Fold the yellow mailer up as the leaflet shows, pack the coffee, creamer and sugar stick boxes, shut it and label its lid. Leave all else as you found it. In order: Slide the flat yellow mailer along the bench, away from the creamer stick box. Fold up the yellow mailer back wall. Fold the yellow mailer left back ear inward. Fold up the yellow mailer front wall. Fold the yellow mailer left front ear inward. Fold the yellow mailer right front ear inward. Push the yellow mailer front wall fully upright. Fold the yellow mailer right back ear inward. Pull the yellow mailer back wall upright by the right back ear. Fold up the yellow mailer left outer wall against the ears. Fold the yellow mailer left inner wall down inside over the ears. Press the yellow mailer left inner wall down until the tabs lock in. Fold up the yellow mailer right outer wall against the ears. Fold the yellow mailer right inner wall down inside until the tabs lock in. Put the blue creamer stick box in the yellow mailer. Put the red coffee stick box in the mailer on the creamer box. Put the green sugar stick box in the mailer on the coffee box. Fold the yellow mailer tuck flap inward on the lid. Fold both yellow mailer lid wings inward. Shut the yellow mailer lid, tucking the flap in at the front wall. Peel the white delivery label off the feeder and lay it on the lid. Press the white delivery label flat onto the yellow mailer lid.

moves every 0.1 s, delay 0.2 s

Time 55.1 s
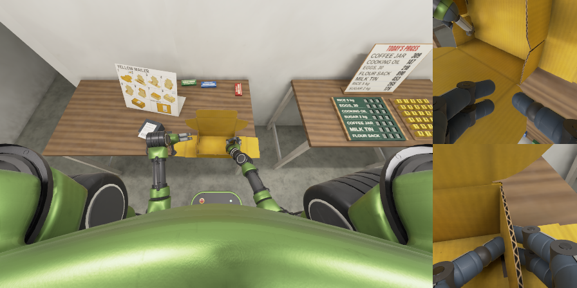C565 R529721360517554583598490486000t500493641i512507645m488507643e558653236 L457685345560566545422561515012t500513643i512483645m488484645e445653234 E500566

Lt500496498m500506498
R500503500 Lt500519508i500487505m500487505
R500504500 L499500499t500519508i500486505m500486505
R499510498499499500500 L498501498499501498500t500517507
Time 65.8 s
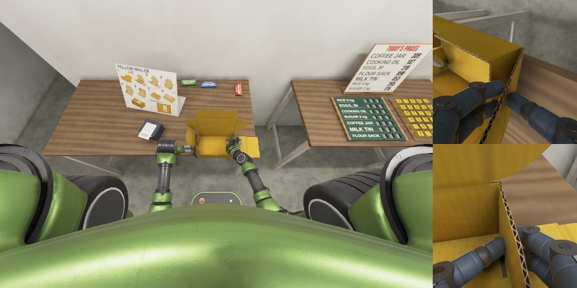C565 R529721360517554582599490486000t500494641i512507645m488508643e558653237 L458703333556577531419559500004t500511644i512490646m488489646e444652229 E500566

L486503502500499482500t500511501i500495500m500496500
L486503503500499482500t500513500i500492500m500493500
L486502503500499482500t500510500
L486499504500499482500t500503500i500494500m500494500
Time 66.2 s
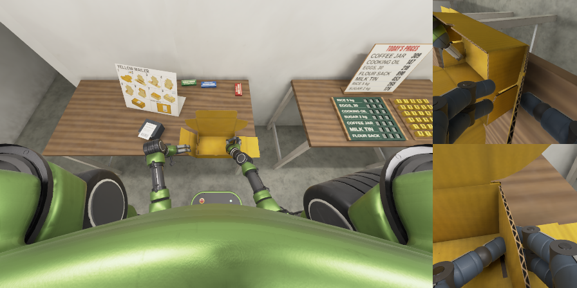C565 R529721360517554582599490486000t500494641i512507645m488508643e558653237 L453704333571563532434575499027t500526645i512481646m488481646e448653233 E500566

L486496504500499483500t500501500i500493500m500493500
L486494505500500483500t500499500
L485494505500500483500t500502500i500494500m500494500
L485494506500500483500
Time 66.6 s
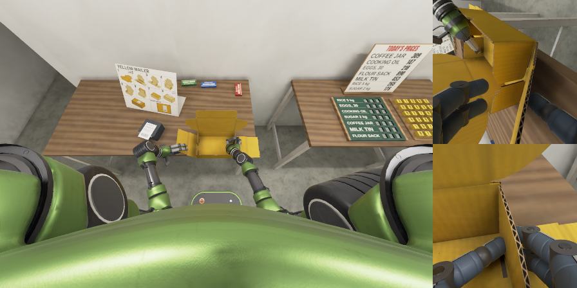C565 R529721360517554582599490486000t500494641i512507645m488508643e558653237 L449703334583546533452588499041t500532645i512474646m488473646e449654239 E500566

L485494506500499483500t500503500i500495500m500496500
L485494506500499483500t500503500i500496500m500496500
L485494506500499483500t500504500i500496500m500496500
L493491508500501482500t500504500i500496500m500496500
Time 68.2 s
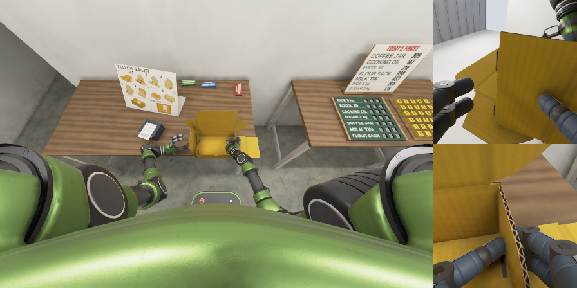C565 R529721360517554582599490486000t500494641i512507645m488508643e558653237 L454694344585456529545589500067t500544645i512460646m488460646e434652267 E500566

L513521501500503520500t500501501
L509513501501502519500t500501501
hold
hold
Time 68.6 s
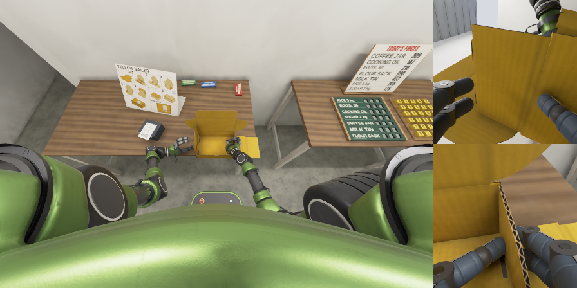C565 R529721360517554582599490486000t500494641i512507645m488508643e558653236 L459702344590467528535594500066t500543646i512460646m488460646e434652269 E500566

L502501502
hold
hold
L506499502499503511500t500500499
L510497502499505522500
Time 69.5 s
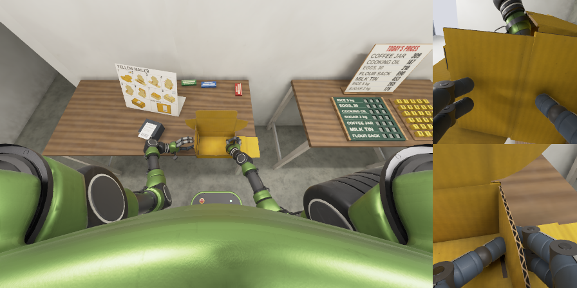C565 R529721360517554582599490486000t500494641i512507645m488508643e558653237 L462703344598497522504600498063t500540645i512461646m488461646e439654261 E500566

L514500502499505532500t500501500
L514501501499502533500i500499500m500498500
L515502501500501534500t500501500
L515504501500500535500i500501500m500499500
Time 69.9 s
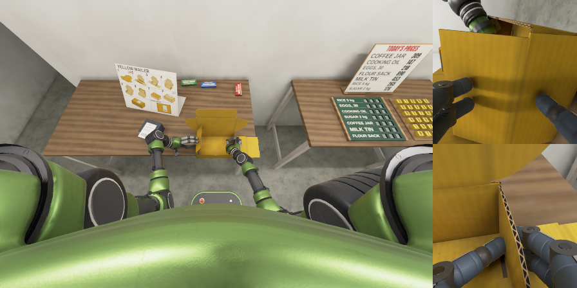C565 R529721360517554582599490486000t500494641i512507645m488508643e558653237 L466703344593534514466594499064t500541645i512459646m488460646e443654255 E500566

L515507501500500535500i500501501
L514510501500500535500t500499500m500501500
L513514502500500534500t500495500i500503501m500504500
L511516502500500532500t500490499i500507500m500508500
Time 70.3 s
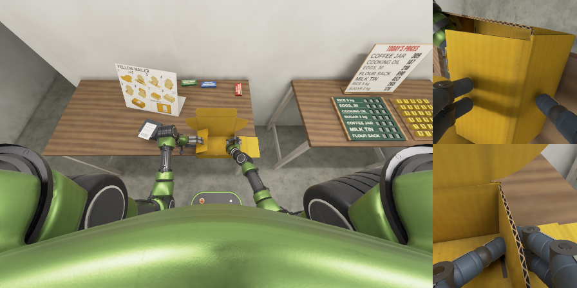C565 R529721360517554582599490486000t500494641i512507645m488508643e558653237 L470705344572568514431572499065t500542645i512460646m488459646e444654251 E500566

L508518502500500528500t500480496i500515498m500515498
L505519501499500524500t500486498i500512499m500510499
L503518501499500517500t500491499i500511499m500507499
L502516501499500511500t500499501i500504500m500501500
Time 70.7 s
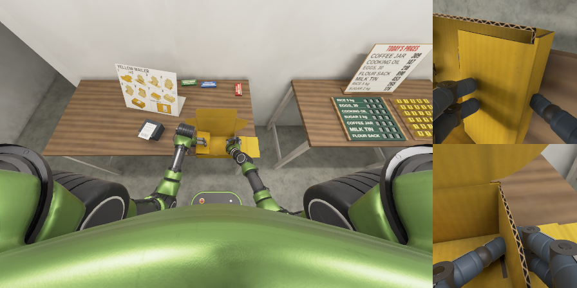C565 R529721360517554582599490486000t500494641i512507645m488508643e558653237 L472710344542589514410543499048t500532644i512465646m488468646e445654253 E500566

L501515501499500507500t500501501i500501500
L500513501499500506500t500500501i500498501m500498501
L499512501499500506500t500496500i500502500m500502500
L498511501499500506500
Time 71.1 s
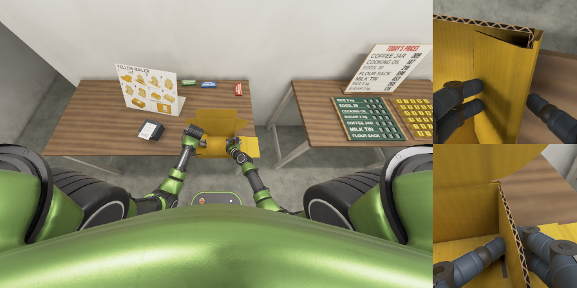C565 R529721360517554582599490486000t500494641i512507645m488508643e558653237 L472715344529595514404530499043t500531644i512469646m488470645e446654255 E500566

L498510500499500507500i500504500m500504500
L498509500500500507500t500497500i500504500m500504500
L498508500500501507500t500497500i500505500m500505500
L498507500500501508500t500495500i500506500
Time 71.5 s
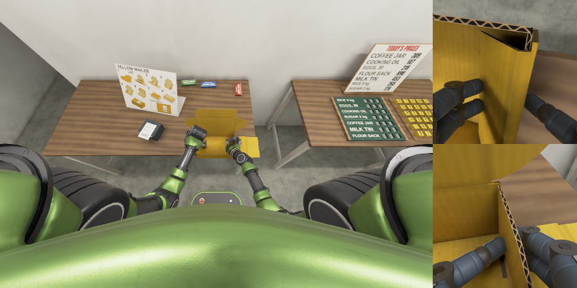C565 R529721360517554582599490486000t500494641i512507645m488508643e558653237 L471717345522597514402522499039t500527644i512471646m488472646e446654257 E500566

L498507500499501508500t500494499i500506499m500505499
L497507500499501508500t500494499i500506499m500506499
L497507500499501507500t500493499i500507499m500507499
L497505500t500494498i500507499m500507499
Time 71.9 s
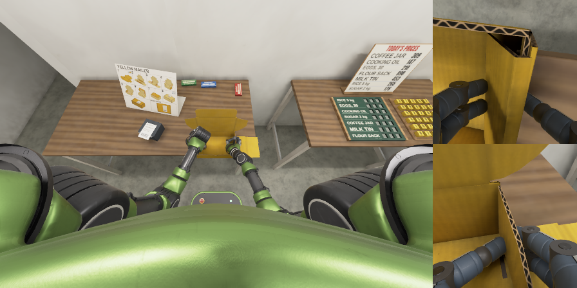C565 R529721360517554582599490486000t500494640i512507645m488508643e558653237 L470719344513598515401513500029t500522644i512475646m488476645e447654257 E500566

L496504500t500494498i500507499m500507499
L496504500t500493498i500507499m500507499
L496503500t500493499i500507499m500506499
L496502500500500498500t500494499i500507499m500506499
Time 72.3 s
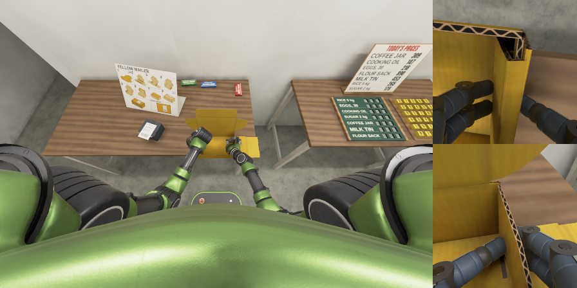C565 R529721360517554582599490486000t500494640i512507645m488508643e558653237 L469720344508599515400508500017t500516642i512481645m488482644e447654258 E500566

L497501500500500493500t500493499i500507499m500507499
L497499501500500488500t500493498i500507498m500508498
L497498501500500485500t500492498i500507498m500508498
L497497501500500483500t500491497i500508497m500509497
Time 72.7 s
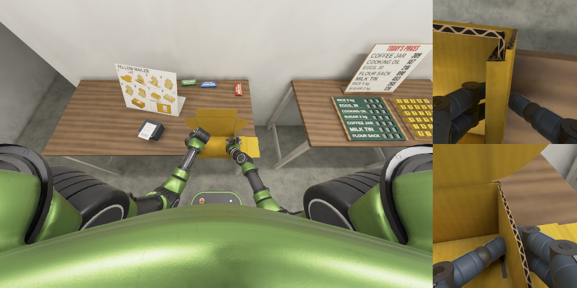C565 R529721360517554582599490486000t500494640i512507645m488508643e558653237 L467720344512598515401512500006t500511642i512487644m488487644e447654257 E500566

L497497501500500483500t500491497i500509497m500511497
L497497501500500483500t500491496i500511496m500512495
L498498501500500488500t500490496i500512496m500514495
Lt500489496i500513495m500516494
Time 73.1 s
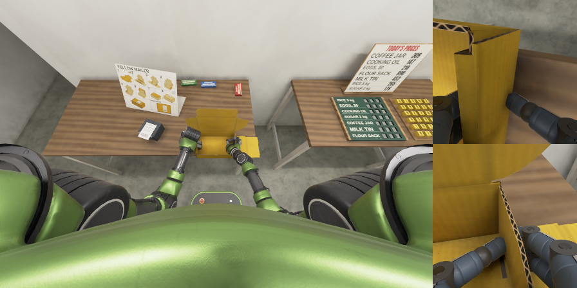C565 R529721360517554582599490486000t500494640i512507645m488508643e558653237 L467719344531594515405531500004t500509642i512487645m488487645e445654254 E500566

Lt500489495i500514494m500517493
L500499501t500488495i500515494m500518492
Lt500487494i500516493
Lt500486494m500519491
hold
Lt500485493i500517492m500520490
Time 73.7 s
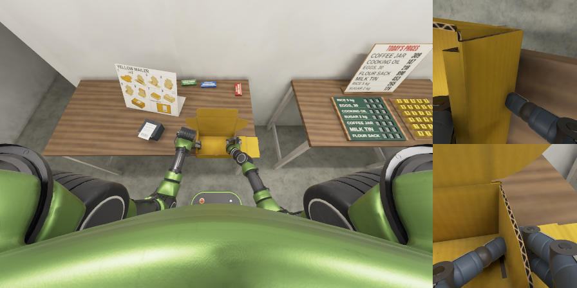C565 R529721360517554582599490486000t500494640i512507645m488508643e558653237 L467719344538591515408539501003t500508642i512488646m488487646e444654252 E500566

hold
Lt500484492i500518491m500522489
L501501501499500506500
L502503501499500518500t500483491i500520490m500523488
L504504501500500528500
L505505500500500533500t500487494i500516492m500519491
L505505501501500531500t500489496i500514494m500516493
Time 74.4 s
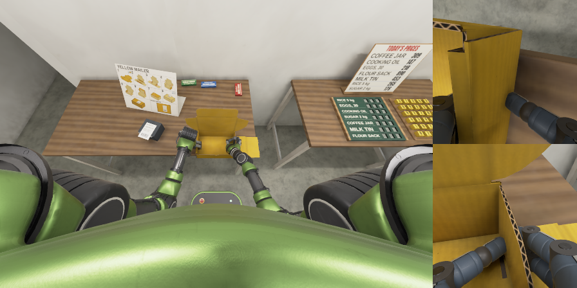C565 R529721360517554582599490486000t500494640i512507645m488508643e558653237 L467719344531594514405532500003t500508642i512488646m488487646e445654254 E500566

L504506501500500526500t500488494i500513494
L503508501500500521500t500484492i500514494m500516493
L502510501500500518500t500480489i500516493m500517492
L500510501499500514500t500477487i500516493m500518492
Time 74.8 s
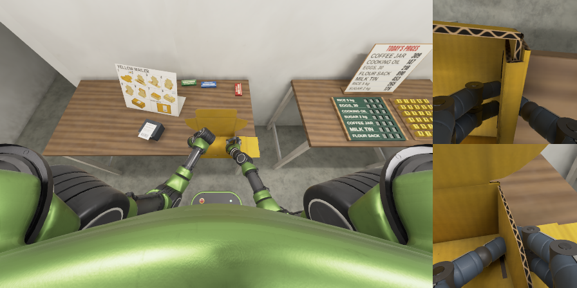C565 R529721360517554582599490486000t500494640i512507645m488508643e558653237 L468720344496599515400496500003t500510644i512490644m488490644e449654261 E500566

L500510501499500508500m500517492
Lt500475485i500516493m500516493
hold
hold
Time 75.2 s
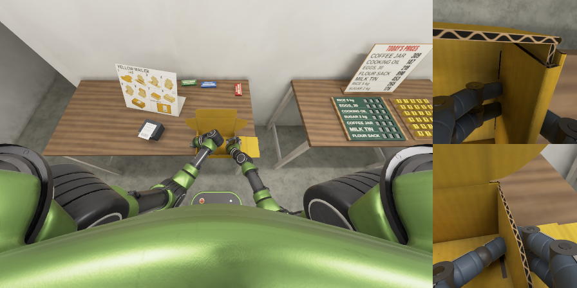C565 R529721361517554582599490486000t500494640i512507645m488508643e558653237 L468720345478596515402478500003t500512644i512491643m488492643e453653265 E500566

L500501502500500500500
hold
hold
hold
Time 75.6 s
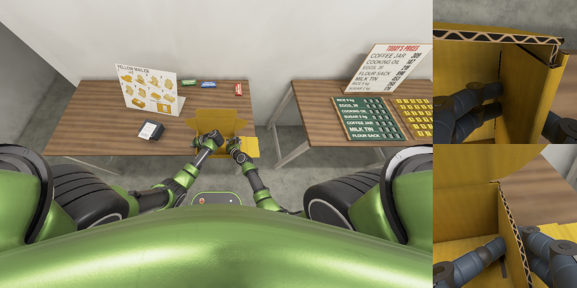C565 R529721361517554582599490486000t500494640i512507645m488508643e558653237 L468720345478596516403477500003t500512644i512491643m488492643e453653265 E500566

L500501501
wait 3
Lt500476487
Lt500488494i500508497m500508497
Lt500501500i500500501m500500501
Lt500502500i500498500m500498500
Lt500502500i500497500m500497500
Lt500502500i500496500m500496500
hold
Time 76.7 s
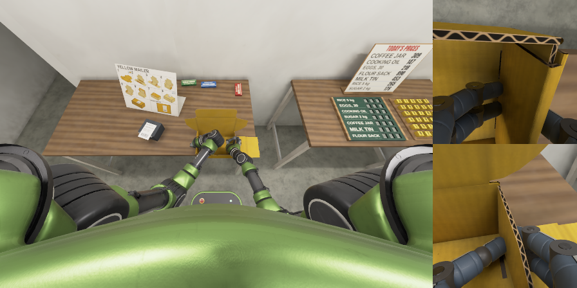C565 R529721360517554582599490486000t500494640i512507645m488508643e558653237 L468720344478596516403478500007t500514644i512490644m488491644e453653265 E500566

hold
hold
hold
hold
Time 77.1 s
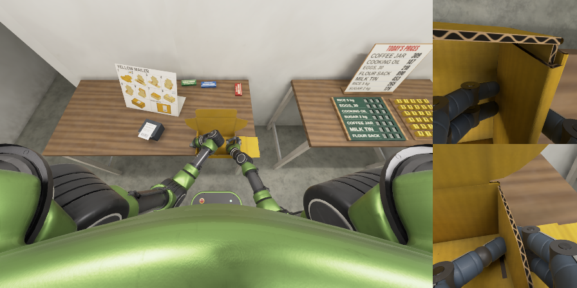C565 R529721360517554582599490486000t500494640i512507645m488508643e558653237 L468720344478596516403478500012t500516644i512486644m488487644e453653265 E500566

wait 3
L500501501499500500500m500500499
Li500501499
L499501501m500501499
Lm500501500
hold
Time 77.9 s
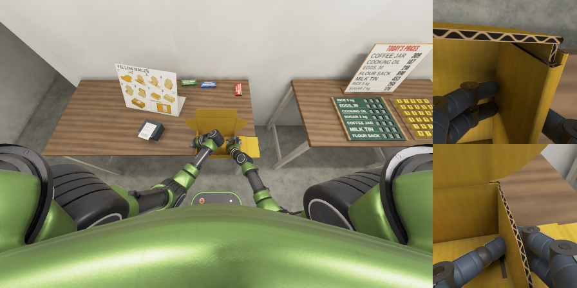C565 R529721360517554582599490486000t500494640i512507645m488508643e558653237 L468720344478596515403478500013t500516644i512486643m488486643e453653265 E500566

Li500502500
hold
L500501500500500499500t500498501i500494503m500494503
L498503500501500493500i500493503
L497503500502500487500t500498501
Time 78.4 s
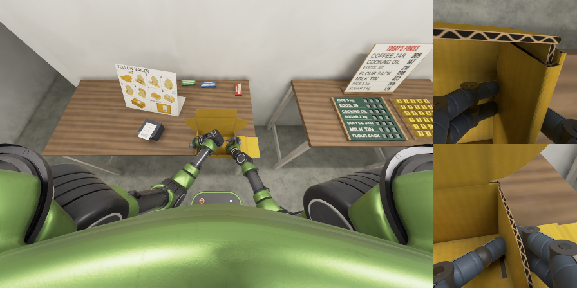C565 R529721360517554582599490486000t500494640i512507645m488508643e558653237 L468720344478596515403478500013t500516644i512486644m488486644e453653265 E500566

L496500500503501483500t500496501
L496497500504501482500t500496500
L497496500504500484500t500495500
L499498500504500486500t500495500
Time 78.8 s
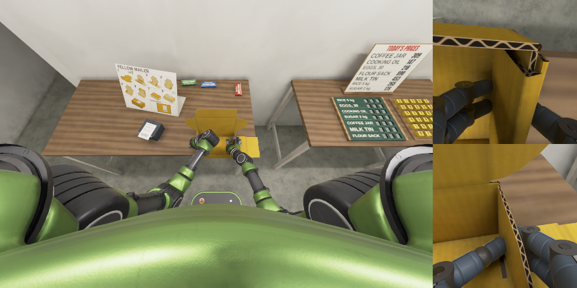C565 R529721360517554582599490486000t500494640i512507645m488508643e558653237 L467721344492598517400492500016t500513646i512479647m488480647e450654261 E500566

L500499501503500488500t500495500
L500501501503500488500t500493496i500506498m500506498
L500501501503499488500t500483490i500515495m500515495
R498512496499499501500t500513493i500485493m500488495 L500501501503499489500t500473482i500522491m500523490
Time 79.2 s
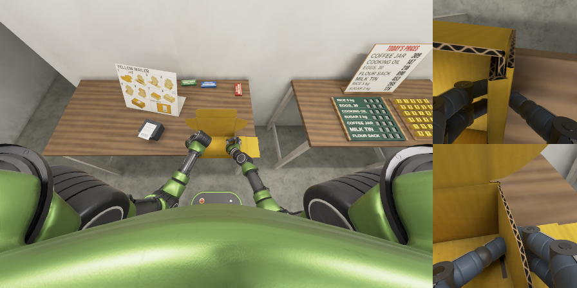C565 R529721360517554582599490486000t500494640i512507645m488508643e558653237 L467720344509597522400509500014t500510647i512478647m488479647e446654254 E500566

R495507498493499501500t500504498i500495498m500496499 Lt500474482m500521491
R493501500487500501500t500499500i500501500m500501500 Lt500475484i500515494
R494496501485501500500t500498500i500501500m500502500 Lt500476485
R497495500488502499500t500497500i500501499m500503500 Lt500476486
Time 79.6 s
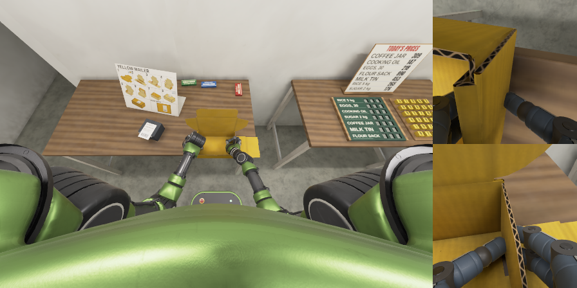C565 R529721360516558580599490488000t500494641i512509646m488509644e558653236 L467720343519595524402520500003t500506643i512486644m488485645e444654250 E500566

R500495499492501499500t500495500i500502499m500505500 Lm500519492
R500496497t500486503i500511499m500510502
R500495496496500500500i500512500m500509502
R500494495495500501500t500485503i500514500m500513502
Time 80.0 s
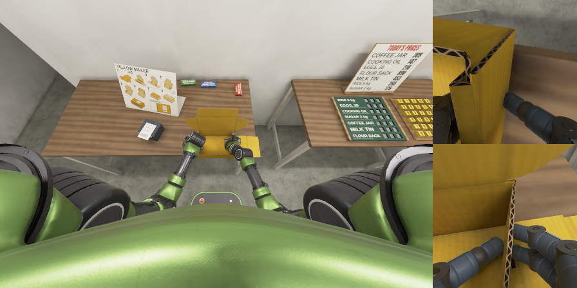C566 R527720359517568571599488488006t500489641i512513646m488512644e557654237 L467720343520595525402520500003t500505643i512485645m488485645e444654249 E500566

R499484492492498503500t500491502m500510501
R497467483487495506500t500494502i500505501
R496451475483492509500t500493501i500506500m500508500
R496443470480490511500t500493500i500505500m500507500
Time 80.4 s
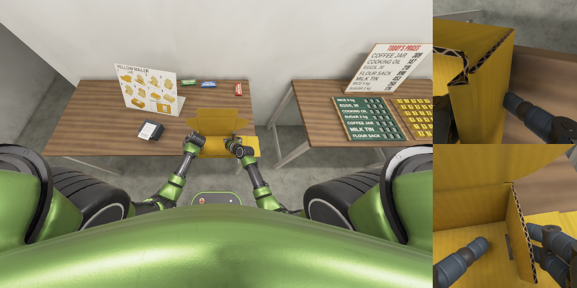C565 R527717357515573566599489490035t500474645i512527646m488525646e557654237 L467720343520595525402520500003t500505643i512485645m488485645e444654249 E500566

R500445469480486511500t500494500i500504500
R505450470480481509500t500497500
R510460481489475503500t500503500i500498500m500498500
R512472501506470492500t500512498i500492499m500492499
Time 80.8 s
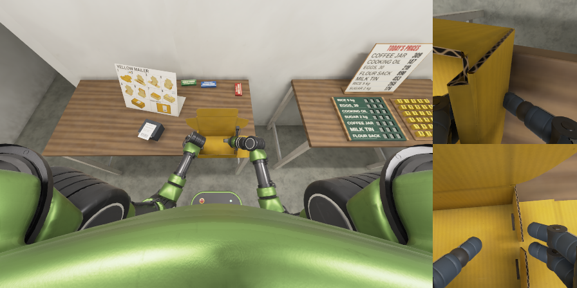C565 R526699347497587549600501504048t500467645i512532646m488532646e556653235 L467720343520595525402520500003t500505643i512485645m488485645e444654249 E500566

R511481520522466483500t500503500i500498500m500498500 Lt500478486i500517493m500520491
R507485528531464478500t500499500
R502484528534462477500m500502501
R497483524533460477500
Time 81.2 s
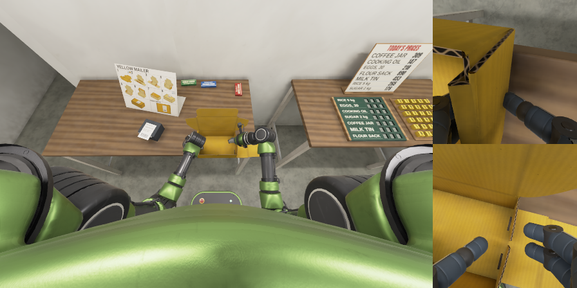C565 R529689348488584553592488538038t500473645i512528646m488528646e554654239 L467720343519595525402520500003t500505643i512485645m488485645e444654249 E500566

R493483520531459477500
R490484515529458477500
R487486509527457476500
R485489503526455476500
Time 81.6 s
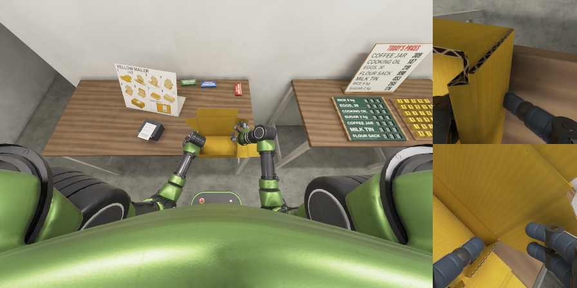C565 R528683357477563574558447562043t500469645i512530646m488530647e554654241 L467720343519595525402520500003t500505643i512485645m488485645e444654249 E500566

R485492497524454476500
R485495492521453476500
R487499486519453476500
R489503482517452476500
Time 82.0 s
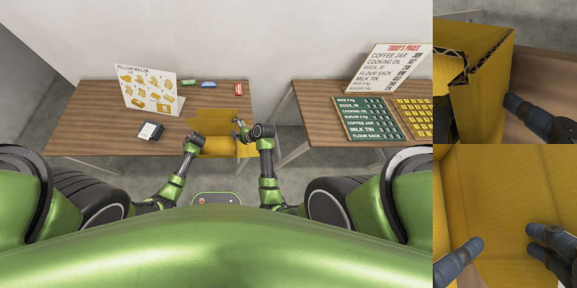C565 R523679358453550573505419558043t500469645i512530646m488530647e554654243 L467720343519595525402520500003t500505643i512485645m488485645e444654249 E500566

R493506478515451476500
R498509474512450475500
R499512474509453477500
R496515478507458479500
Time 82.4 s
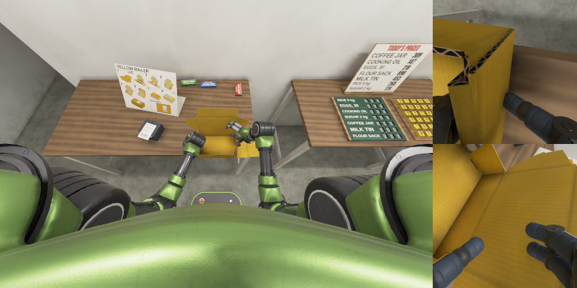C565 R519680352432554549454416529043t500469645i512530646m488530647e554654245 L467720343519595525402520500003t500505643i512485645m488485645e444654249 E500566

R484518487504468485500
R466522500501480491500 Lt500478487m500521490
R450525511498491497500
R441527517
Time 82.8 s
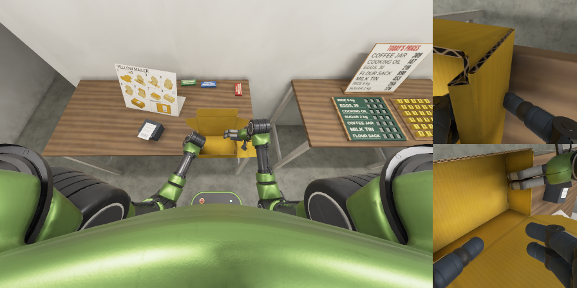C565 R516686345429567520431428495043t500469645i512530646m488530647e554654248 L467720343519595525402520500003t500505643i512485645m488485645e444654249 E500566

R439527519497499501500
R439526519497499501500
R438524518
R437521514
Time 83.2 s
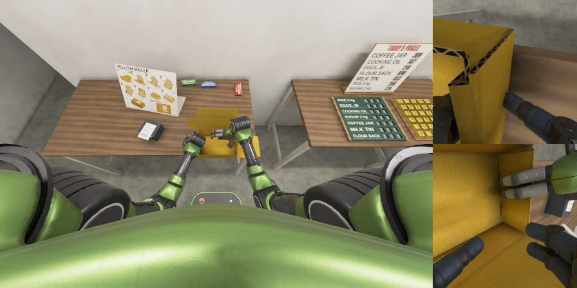C565 R496696350429569514430429493043t500469645i512530646m488530647e551654258 L467720343519595525402520500003t500505643i512485645m488485645e444654249 E500566

R440519509499500500500t500501500i500499500m500498500
R450519504t500509498i500493499m500492498
R464522501t500503500i500498500m500497500
R481527499t500511498i500491498m500491498
